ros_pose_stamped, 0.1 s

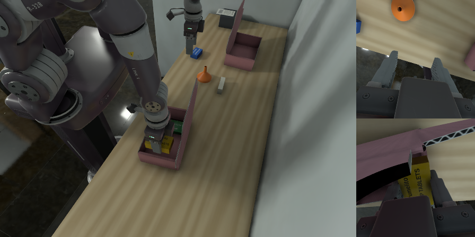R 328 -139 129, 0 -1 -100, -4 -100 1, 50. L 330 305 211, 1 0 -100, 1 -100 0, 64. Base. Camera 470 -451 714, -15 58 -80, 97 26 0
right_pose: {position: {x: 0.3283, y: -0.1389, z: 0.1292}, orientation: {x: 1.000, y: -0.019, z: 0.001, w: 0.004}}
right_gripper: {position: 0.0498}
left_pose: {position: {x: 0.3302, y: 0.3054, z: 0.2110}, orientation: {x: -1.000, y: -0.005, z: -0.005, w: 0.002}}
left_gripper: {position: 0.0640}
base: {forward: 0.0000, left: 0.0000, turn_left: 0.000}

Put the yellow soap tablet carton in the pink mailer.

right_pose: {position: {x: 0.3287, y: -0.1135, z: 0.1057}, orientation: {x: 1.000, y: 0.003, z: 0.000, w: 0.001}}
right_gripper: {position: 0.0470}
left_pose: {position: {x: 0.3302, y: 0.3057, z: 0.2109}, orientation: {x: -1.000, y: -0.005, z: -0.005, w: 0.001}}
